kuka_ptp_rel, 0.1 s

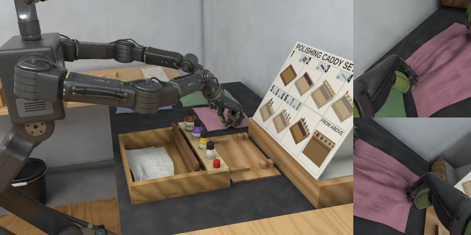R joints 76 10 -83 53 49 -58 55, 685 -50 15, 1 6 -100, 100 -4 1, 7, tips 16 36 122, 24 48 124, 6 68 123, -10 42 56, -22 41 51. L joints 79 23 -88 55 -116 49 -142, 693 153 13, -1 -6 -100, -100 6 1, 6, tips 15 -33 122, 22 -47 124, 6 -62 122, -10 -42 56, -22 -41 51. Torso joints 371. Base. Camera 241 -1275 591, 18 91 -39, 98 -21 -5

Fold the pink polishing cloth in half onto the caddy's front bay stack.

R: PTP_REL {A1 0.02, A2 -0.23, A3 0.11, A4 -0.50, A5 0.41, A6 -0.02, A7 -0.49}
R: GRIP(0.0)
R: SET_thumb({thumb_x 0.1, thumb_y 1.2, thumb_z -0.7})
R: SET_middle({middle_x 0.0, middle_y -1.1, middle_z -0.8})
L: GRIP(0.0)
L: SET_index({index_x 0.4, index_y 1.1, index_z 0.4})
L: SET_middle({middle_x 0.7, middle_y 1.1, middle_z 0.6})
L: SET_ring({ring_x 0.7, ring_y -1.2, ring_z -1.4})
